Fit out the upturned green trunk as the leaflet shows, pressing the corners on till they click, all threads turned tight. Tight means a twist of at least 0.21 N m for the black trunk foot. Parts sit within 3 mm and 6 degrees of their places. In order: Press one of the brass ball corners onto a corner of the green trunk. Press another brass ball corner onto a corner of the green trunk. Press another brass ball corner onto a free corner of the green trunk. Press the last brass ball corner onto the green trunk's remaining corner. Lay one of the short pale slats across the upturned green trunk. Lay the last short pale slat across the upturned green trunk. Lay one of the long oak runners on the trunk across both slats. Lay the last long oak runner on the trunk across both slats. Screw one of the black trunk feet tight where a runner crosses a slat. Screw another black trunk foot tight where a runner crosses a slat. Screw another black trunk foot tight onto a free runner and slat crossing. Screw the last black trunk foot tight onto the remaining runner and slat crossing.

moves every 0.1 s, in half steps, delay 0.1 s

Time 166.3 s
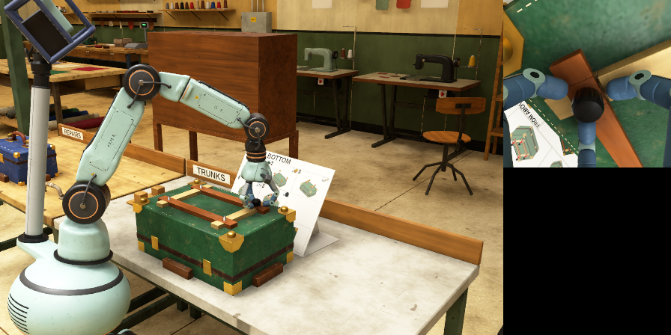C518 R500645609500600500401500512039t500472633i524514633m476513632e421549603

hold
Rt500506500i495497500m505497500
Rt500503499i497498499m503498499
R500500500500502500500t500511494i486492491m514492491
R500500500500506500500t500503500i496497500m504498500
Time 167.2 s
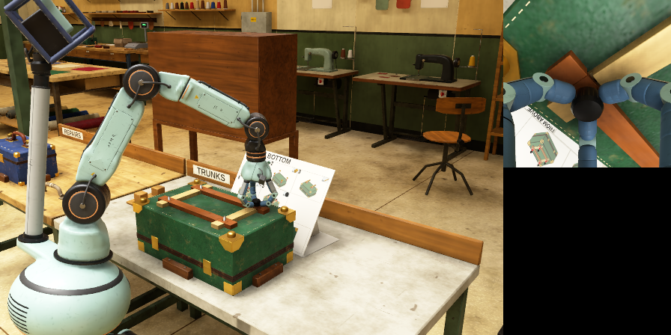C518 R500646610500600500413500549022t500481631i517509630m484510630e421549603

R500498500500610500500i473485474
R502498499500610500500i474485475
R502498499500608500500
R502498499500610500500t500518486m526485475
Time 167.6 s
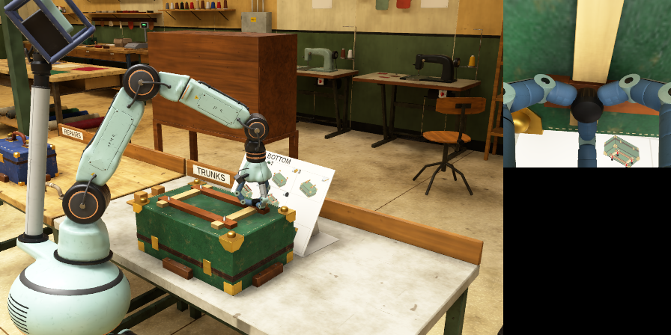C518 R500646609500600500478500598022t500481630i516510630m483510630e421549603

R502498499500610500500t500517487i475485476m526485476
R502498499500610500500i476485477m525485477
R502500499498608501500t500516488i476486478m524486478
R502500499498608501500i477486479m524486479
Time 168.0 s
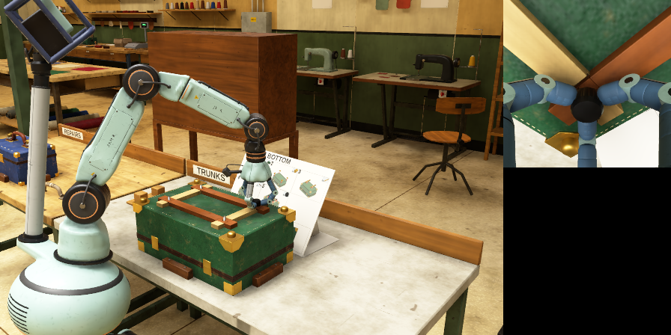C518 R500646610500600500558500582022t500481631i516509631m483510631e421549603

R502500499500608500500t500515489i477487480m523487480
R500500500500610500500i478487481
R500500500500610500500m522487481
R500500500500608500500
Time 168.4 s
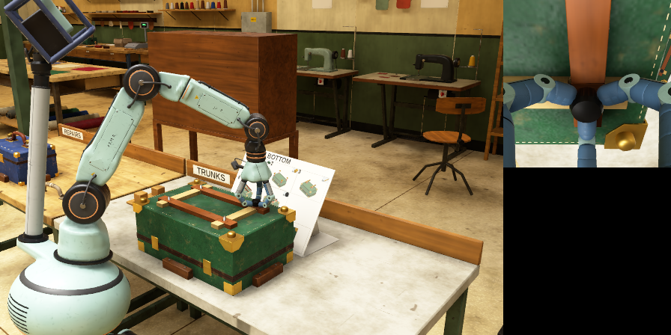C518 R500646610500600500597500522022t500481631i516509631m483509631e421549603

R499500498500610500500m522488481
R500500500498610501500
R500500500498610501500
R500500500500610500500
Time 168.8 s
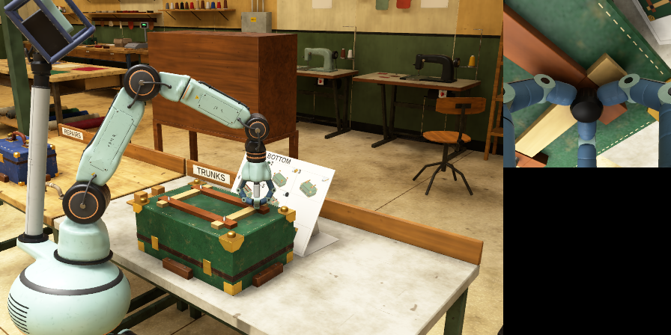C518 R500646610500600499582500443022t500481631i516509631m483509631e421549603

R500500500500610500500
R500500500500608500500
R500500500500608500500
R500500500498610501500
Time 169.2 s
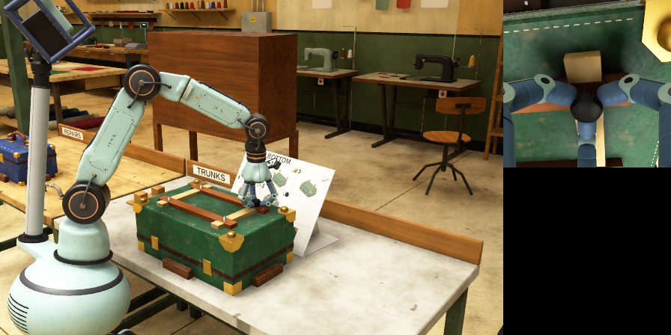C518 R500646610500600500512500401022t500481631i516509631m483509631e422550603

R500500500498608501500
R500500500500610500500
R500500500500610500500
R500500500498610501500m523488480
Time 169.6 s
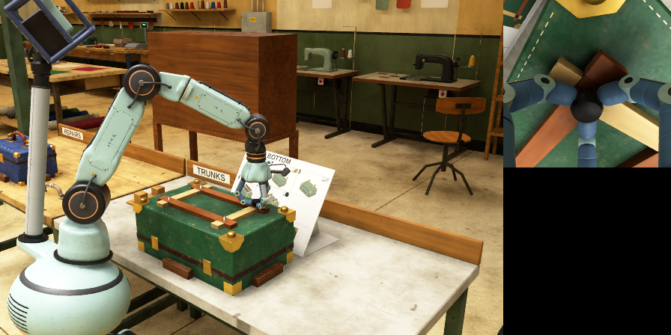C518 R500646609500600500427500431022t500481631i516509631m483510631e421549603

R500500500498602501500
R500500500500564500500
R500500500500522500500
hold
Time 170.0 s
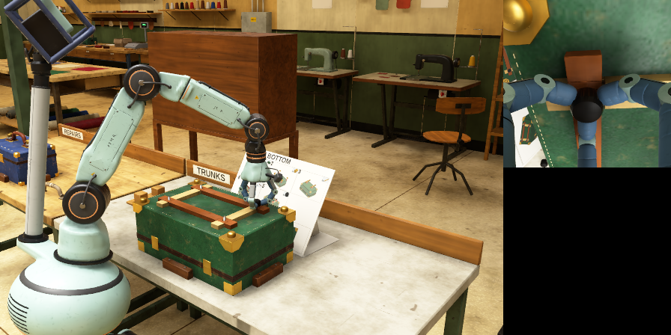C518 R500646609500600500404500474022t500481631i516509631m483510631e421549603

hold
R500498500t500512493i483489487m519490486
R500498500500498500500t500504498i493496496m507496496
R500498500500494500500t500499500i501500500m499500500
R500498500500484500500t500497500i503502500m497502500
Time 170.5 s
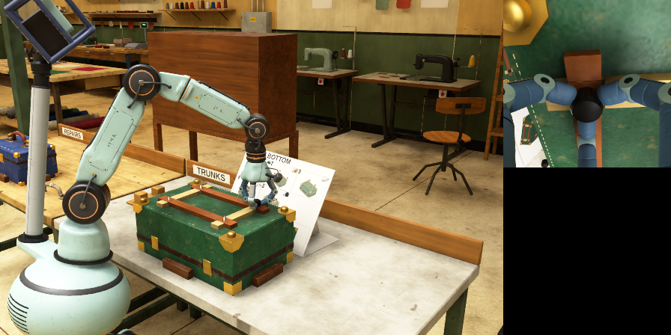C518 R500646609500600500404500472023t500480631i517509631m483509631e421549603

R500498500500448500500t500495500i504503500m496503500
R500498500500410500500t500493500i506503500m494504500
R500500500502396499500t500495501i505503501m496503501
R500500500502392499500
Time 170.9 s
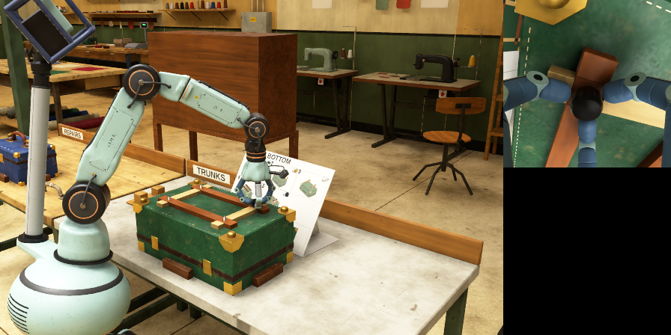C518 R500645610500600500435500424036t500474631i522513631m477513631e421549603

R500500500500392500500
R500500500500390500500t500500501
R500500500501390502500i500500501
R500500500500390500500
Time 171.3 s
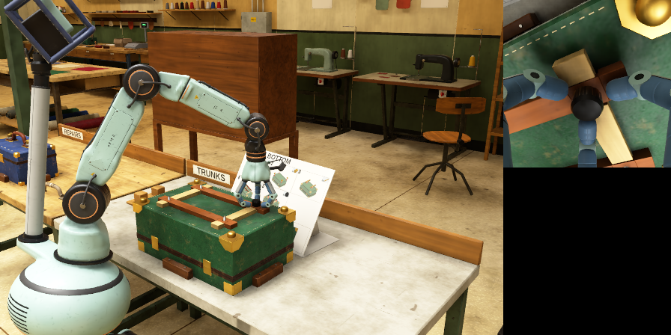C518 R500645609500600500502500400038t500473632i523514632m477514632e421549603

R500500500500392500500
R500500500500390500500
R500502500502390501500
R500500500502390501500m499500501
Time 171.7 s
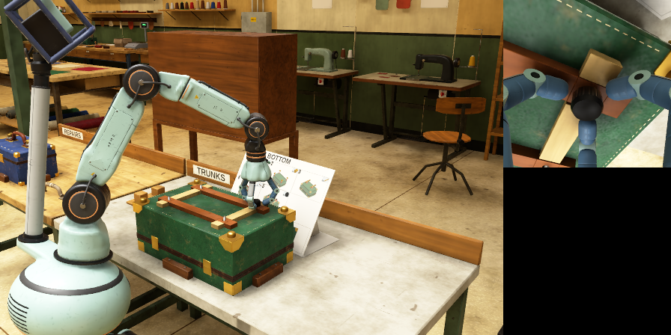C518 R500645610500600500582500443038t500473633i523514633m477514632e421549603

R500500500500392500500
R500500500500390500500
R500500500500392500500
R500500500500390500500
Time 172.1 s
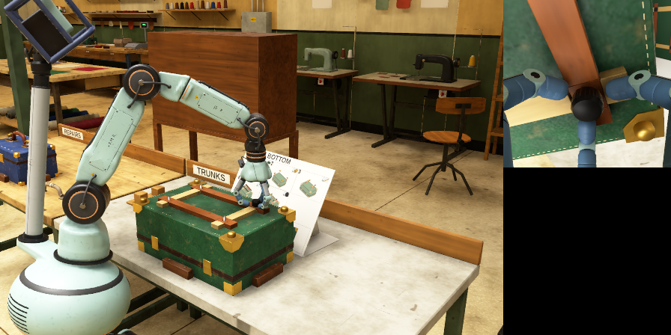C518 R500645609500600500597500523038t500473633i523514633m476514633e421549603

R500500500500392500500
R500500500500390500500
R500500500500390500500
R500500500501392502500
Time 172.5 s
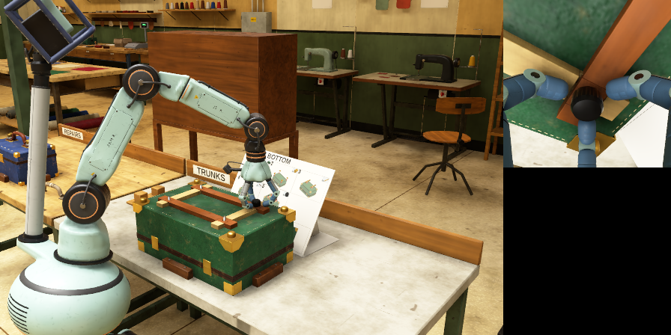C518 R500645610501600500548500587038t500473633i523514633m476514633e421549603

R500500500501390502500
R500500500502390499500
R500500500502392499500
R500500500500392500500
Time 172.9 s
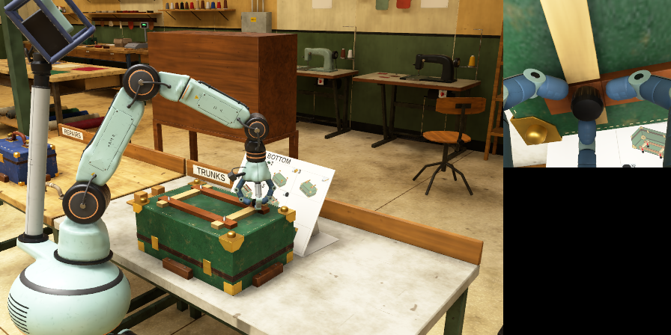C518 R500645610500600500468500595038t500473633i523514633m476514633e421549603

R500500500500390500500
R500500500500390500500
R500500500500392500500
R500500500500398500500
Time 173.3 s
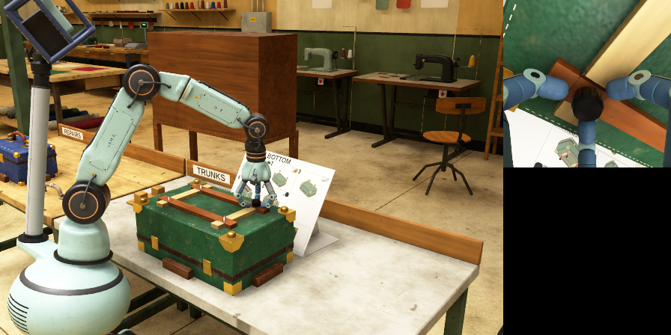C518 R500645609500600500413500549038t500473633i523514633m476514633e421549603

R500500500500438500500
R500500500500478500500
hold
hold
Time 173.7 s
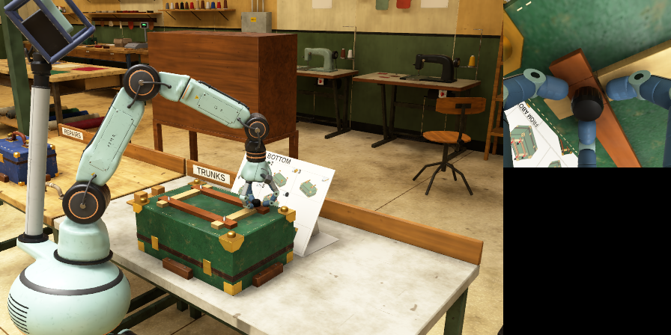C518 R500645610500600500401500512038t500473633i523514633m476514633e421549603

Rt500506500i495497500m505497500
R500500500500502500500t500503498i496498498m504498498
R500500500500506500500t500511494i486492491m514492491
R500500500500516500500t500503500i496497500m504498500
R500500500500552500500i503501502m499500502
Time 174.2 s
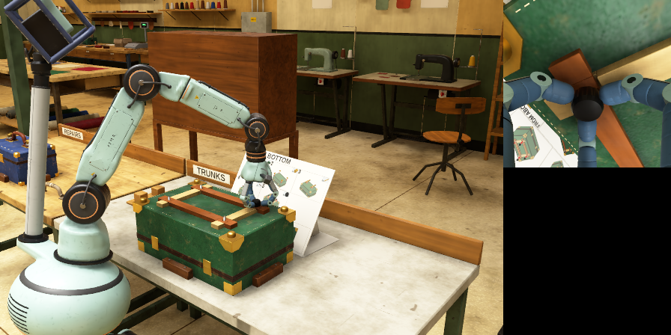C518 R500646610500600500402500518023t500480630i517510630m483510630e421549603

R500498500500590500500t500502499i493496497m507496497
R500500500500606500500t500513491i480489484m519488484
R500502500500608500500t500521483i471484472m528484471
R500500500500610500500i473485474m527484473
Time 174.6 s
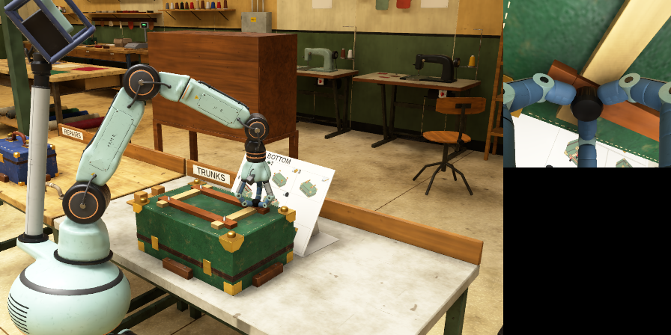C518 R500646610500600500440500580022t500480631i516509631m483509631e421549603

R500500500500608500500t500520485m527485473
R502500499498610501500i474485475
R502500499498610501500t500519486i475485476m527485474
R502500499500610500500t500518486i476485477m526486475
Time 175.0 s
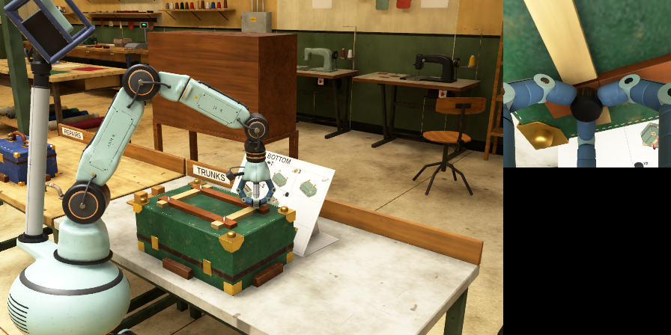C518 R500646610500600500519500598022t500481631i516510631m483509631e421549603

R502500499500610500500t500517487i477485479m525487477
R502500499500610500500t500516487i478486480
R499500498500610500500i478486481m525487478
R499500498500610500500t500516488i479486482
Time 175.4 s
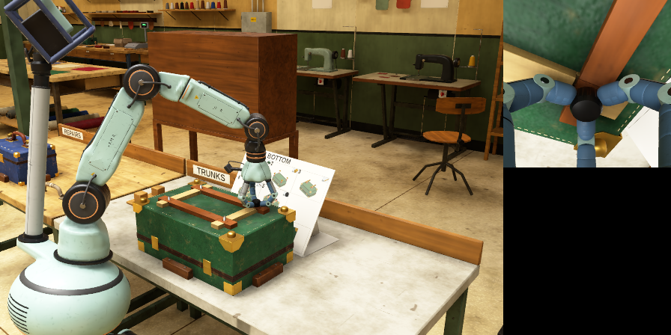C518 R500646610500600500586500552022t500481631i516510631m483509631e421549603

R499500498498610501500m524488479
R499500498498608501500
R499500498500610500500
R499500498500612500500t500515488i480487483
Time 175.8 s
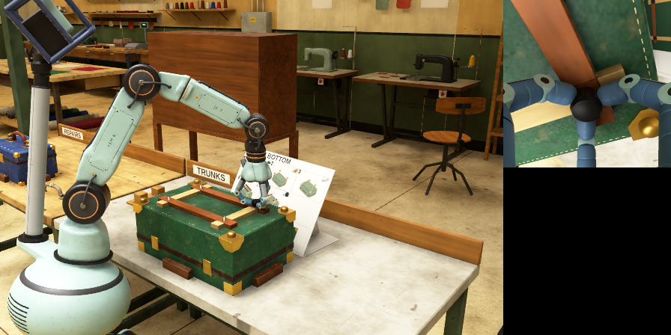C518 R500646610500600500598500482022t500481631i516510631m483509631e421549603

R500500500498610501500
R500500500498610501500
R500500500500610500500i480487484
R498500501500610500500
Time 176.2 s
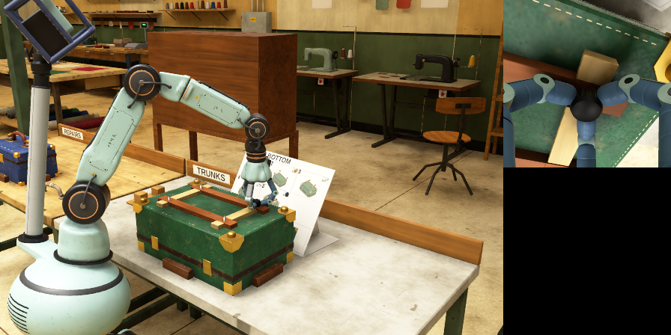C518 R500646609500600500542500409022t500481631i516510631m483509631e421549603

R498500501500608500500
R500500500500608500500
R500500500498610501500
R500500500499610502500
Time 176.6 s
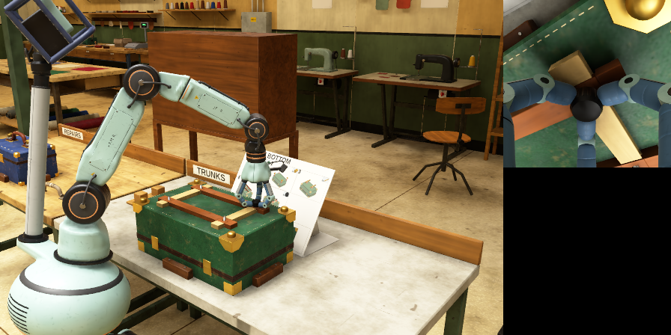C518 R500646609500600500461500408022t500481631i516510631m483509631e421549603

R500500500500608500500
R500500500500608500500
R500500500500602500500
R500500500500562500500i480486485m524488478
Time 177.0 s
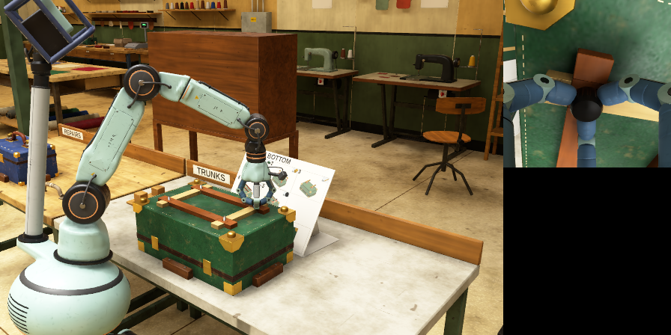C518 R500646609500600500406500465022t500481631i516510631m483509631e421549603

R500500500500520500500
hold
hold
Rt500512492i485489489m519491484
R500498500500498500500t500504497i494496497m508496495
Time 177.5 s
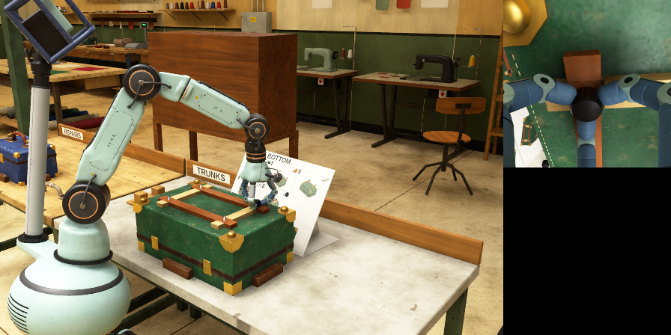C518 R500646609500600500403500474022t500481631i516509631m483509631e421549603

R500498500500494500500t500499500i501500500m499500500
R500498500502484499500t500497500i503502500m497502500
R500498500502450499500t500495500i504502500m496503500
R500500500500412500500t500493500i506504500m494504500
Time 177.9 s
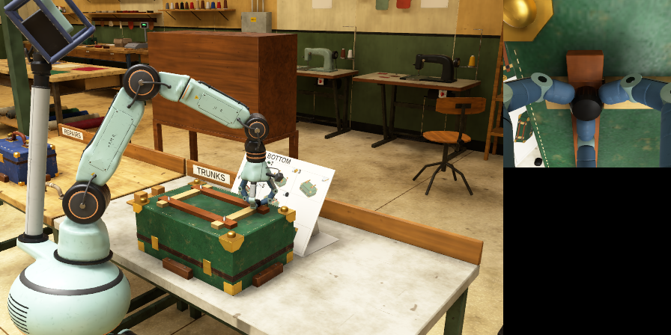C518 R500645609500600500407500463027t500478631i518510631m481510631e421549603

R501500502500394500500t500495501i505503501m496503501
R501500502500390500500
R500500500501390502500t500500501
R499500498501390502500
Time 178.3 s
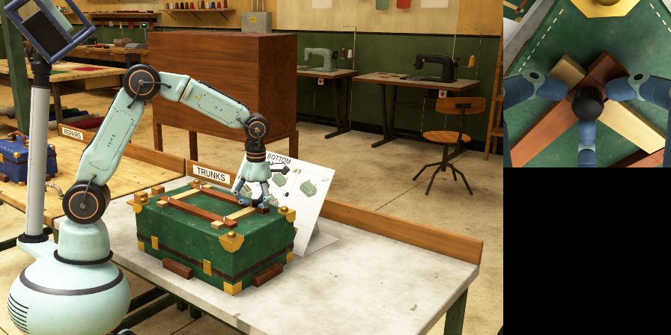C518 R500645610500600500461500408038t500472632i523514632m477513632e421549603

R499500498502392499500
R500500500502392499500m500500501
R500500500500392500500
R500500500500392500500
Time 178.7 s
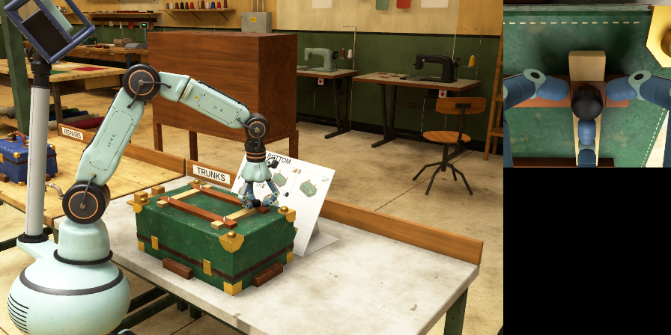C518 R500645609500600500541500409038t500473632i523514632m476513632e421549603

R500500500500390500500
R500500500501390502500
R500500500501390502500
R500500500502392499500
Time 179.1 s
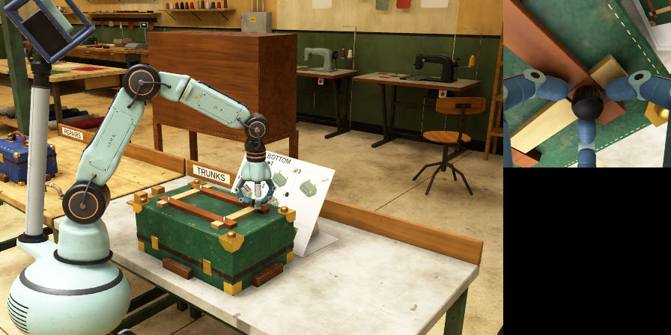C518 R500645609500600499598500480038t500473632i523514632m476513633e421549603

R500500500502392499500
R500500500500392500500
R500500500500392500500
R500500500500390500500
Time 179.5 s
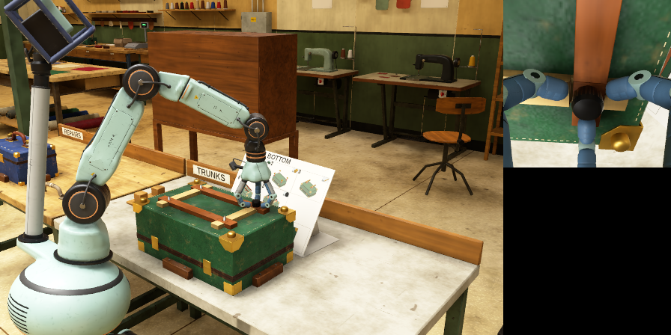C518 R500645610500600500581500559038t500473632i523514632m476513633e421549603

R500500500500392500500
R500500500500392500500
R500500500500392500500
R500500500500392500500
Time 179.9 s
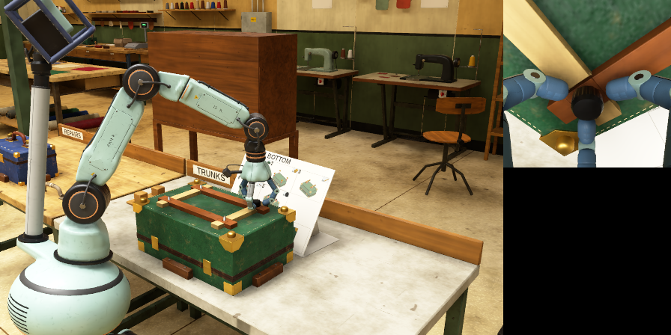C518 R500645609501600500511500599038t500473632i523514632m476513633e421549603

R500500500500394500500
R500500500500392500500
R500500500500390500500
R500500500500390500500
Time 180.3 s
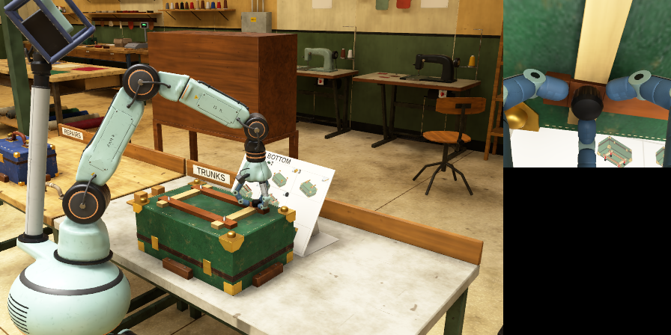C518 R500645609500600500434500575038t500473632i523514632m476513633e421549603

R500500500501392502500
R500500500501398502500
R500500500500438500500
hold
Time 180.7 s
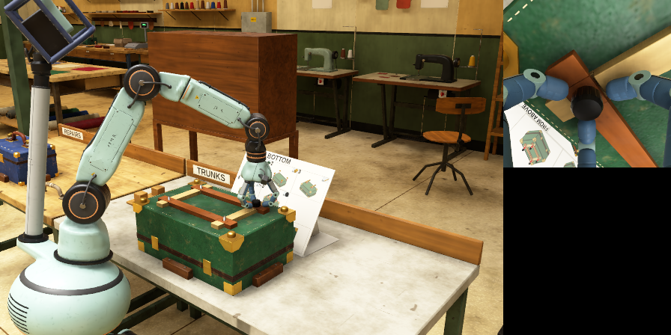C518 R500645609499600500402499520038t500473632i523514632m476513633e421549603

hold
hold
Rt500510501i491495501m505498500
R500500500500502500500
R500500500500506500500t500504500i496497500m505497500
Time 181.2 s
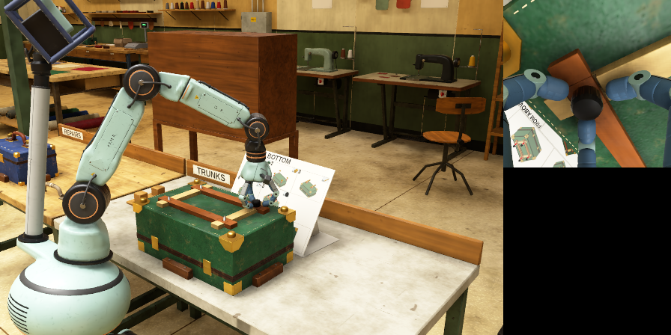C518 R500645609500600500401500516030t500478633i520512633m478512633e421549603

R500500500500516500500t500497499i497498499m505497500
R498500501500550500500i499499499m505497500
R500500500500588500500t500508495i486492491m512493492
R500500500500606500500t500518489i477487480m521487481
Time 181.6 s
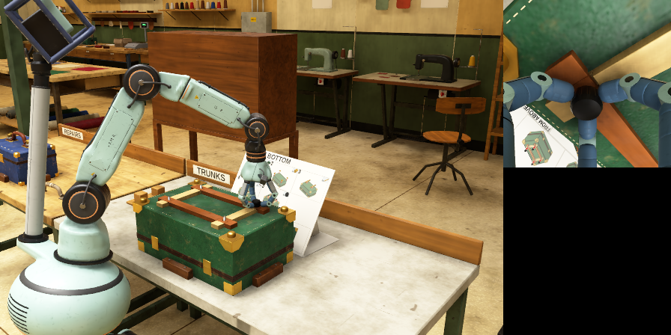C518 R500645609500600500406500535026t500477632i518509633m483511633e421549603

R502500499500608500500t500524483i470483469m527483470
R502500499500610500500t500521485i472485472m526483473
R502500499498610501500t500519486i473485474m524483475
R500500500498610501500t500518488i475486477m522484478
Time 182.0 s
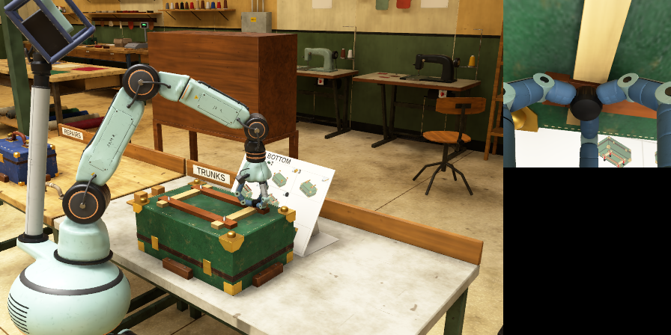C518 R500646610500600500461500592022t500480632i516509632m485512632e421549603

R500500500500608500500t500516489i476487479m520485480
R499500498500608500500t500515490i478488481m519486482
R499500498500608500500t500514491i479489483m518486484
R499500498500610500500t500513491m517487484
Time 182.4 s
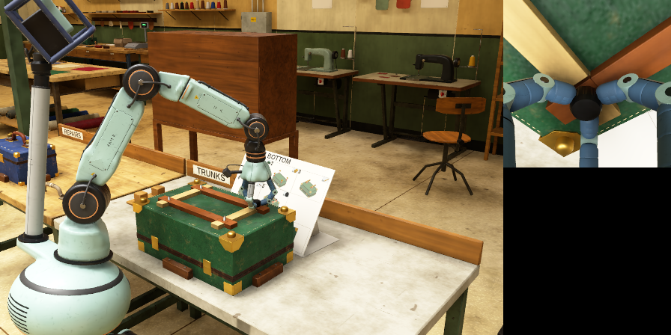C518 R500646610500600500542500591022t500480632i516509632m484512633e421549603

R499500498500610500500i480489485m517487485
R499500498500608500500t500513492i480490485
R499500498500608500500m516487485
R498500499500608500500
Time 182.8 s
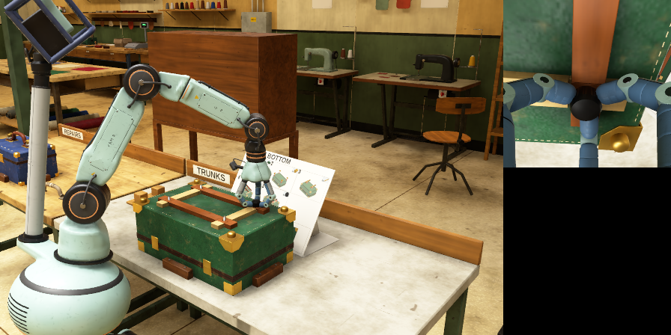C518 R500646610500600500595500530022t500480632i516509632m484511633e421549603

R498500499500608500500
R498500499500610500500
R498500499498610501500
R498500499498608501500
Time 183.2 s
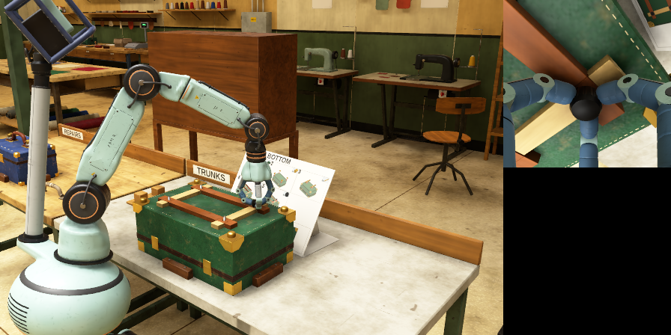C518 R501646610500600500586500450022t500480632i516509632m484511633e421549603

R498500499500606500500
R498500501500596500500
R498500501500582500500
R498500501500570500500t500512492i479494486m514485487
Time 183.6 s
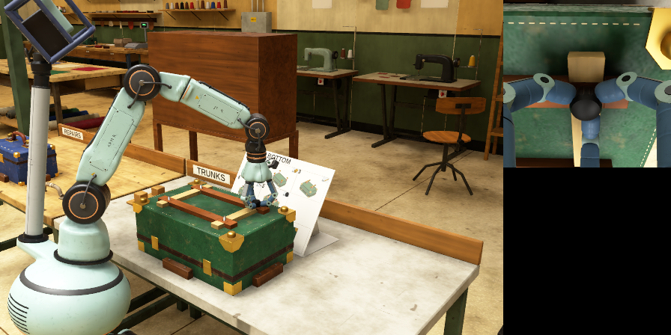C518 R500646609500600500525500403022t500480632i517507632m486513632e422550603

R498500501500558500500
R499500502498550501500
R499500502498544501500i477496485m512483487
R498500501500540500500
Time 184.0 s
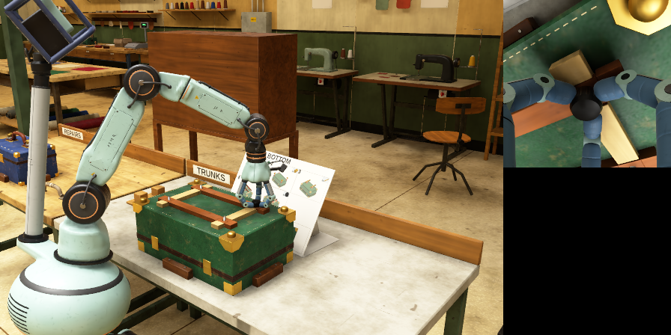C518 R500646609500600500480500402022t500480632i518505632m487514632e421549603

R498500501500534500500i476499485m511480486
R496500501500520500500m510480487
Ri477502486m509479487
R497500503i477503486m508478487
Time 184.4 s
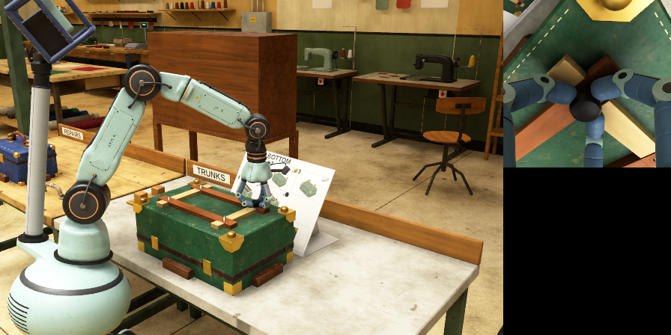C518 R501646609500600500458500409022t500480632i518502632m488516632e421549603

Ri477504487m508478488
Rt500509495i482501490m508484491
Rt500503498i494500497m503495497
Rt500499500i501500500m499500500
Rt500497500i503501500m497502500
Rt500494500i504503500m495503500
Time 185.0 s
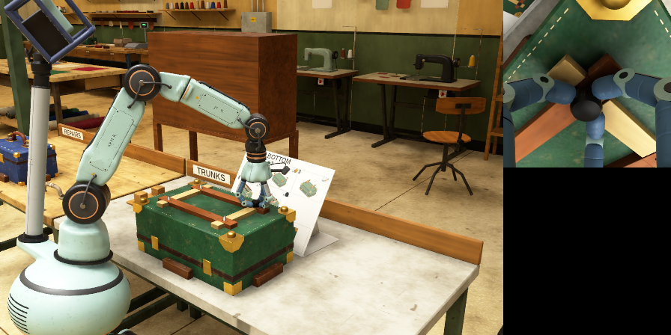C518 R500646609500600500458500409024t500480632i519503632m488517632e421549603

Rt500488501i510510500m488502501
Rt500492501i509512500m489499501
Ri505509500
R500498500i500504500m495498500
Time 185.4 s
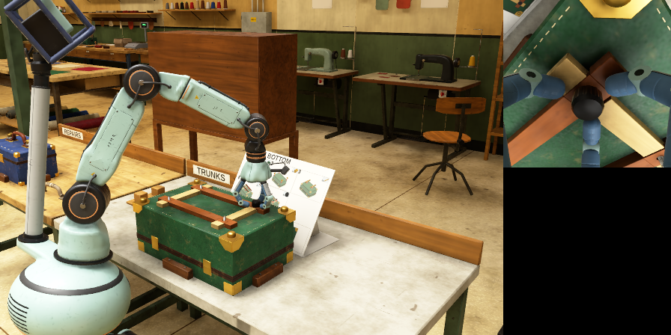C518 R500646610500600500458500409045t500469632i528514632m476517633e421549603

R500480500t500499501i496500499m500496499
R500456500500498500500t500504499i491496496m507494496
R497444511501488496500t500499500i499500500m500499500
R490442525503478489500t500500499
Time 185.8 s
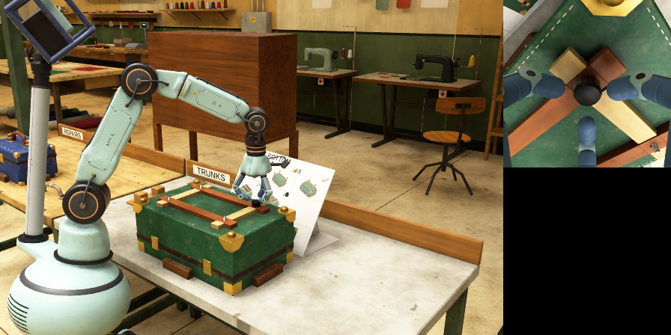C518 R500638611501600500461501408037t500471632i522513630m478513631e418548602

R485452537503472482500t500499500
R485468544503470481500
R484480546502468479500i501501501
R484488546502468479500
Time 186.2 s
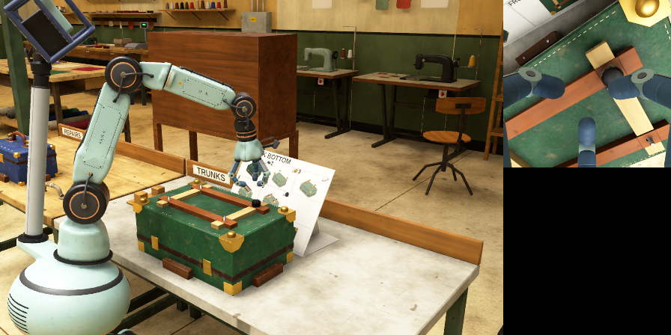C518 R497630620515599504483507402043t500470632i526515632m475515632e406543603

R484492546502470479500
R484494546503470481500
R484496548504470478500
R484498546504472478500
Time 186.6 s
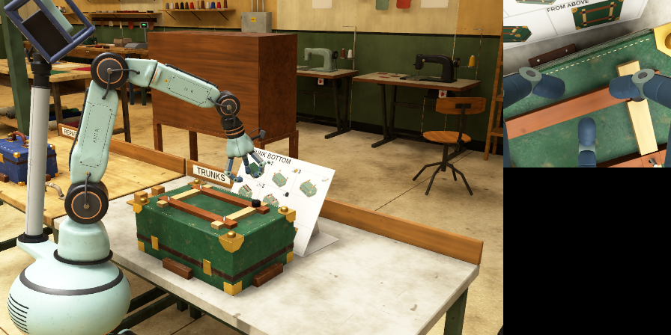C518 R494628630530595511508509401043t500470632i526515633m474515632e397540601

R482498547502472479500
R482500547500470479500
R484502546502470479500
R484504546502472479500
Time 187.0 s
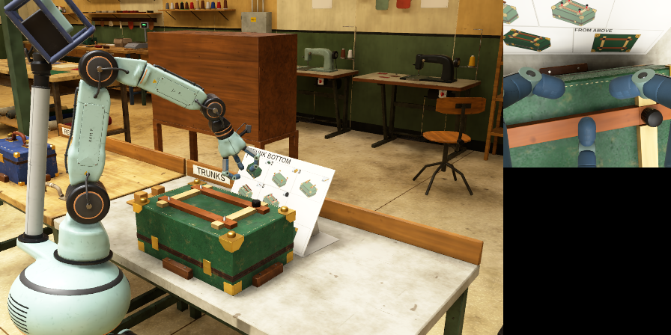C518 R491628639540590519529507404043t500470632i526515633m474515632e391539600

R484504546502472477500
R484506546502472477500
R484506548500472479500
R483508550497472482500
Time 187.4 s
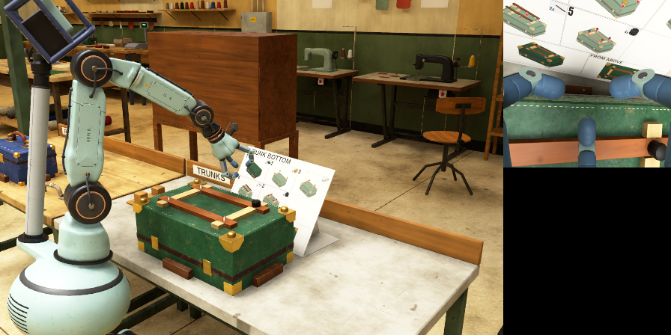C518 R487629650550581529549501413043t500470632i526515633m474515632e387539598

R483508552494470487500
R482510555490470492500
R482510557486470495500
R484510554485470498500
